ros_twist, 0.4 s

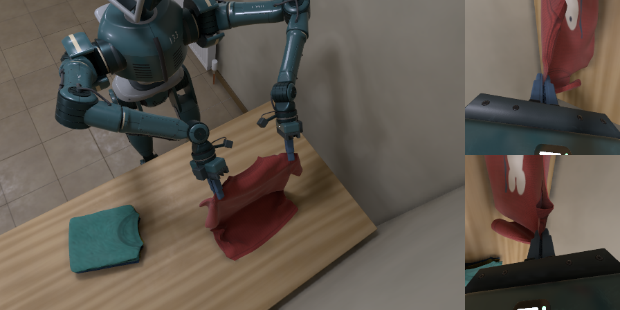R 603 -51 1096, 72 -4 -69, 66 36 66, 3. L 610 217 1097, 72 -20 -67, -60 31 -74, 3. Base. Camera 846 -243 2010, -33 29 -90, 53 85 8

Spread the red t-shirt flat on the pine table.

right_twist: {linear: {x: -0.117, y: -0.002, z: -0.111}, angular: {x: 0.00, y: 0.16, z: 0.00}}
right_gripper: {position: 0.000}
left_twist: {linear: {x: -0.111, y: -0.001, z: -0.109}, angular: {x: -0.01, y: 0.16, z: -0.01}}
left_gripper: {position: 0.001}
cmd_vel: {linear: {x: 0.000, y: 0.000}, angular: {z: 0.000}}
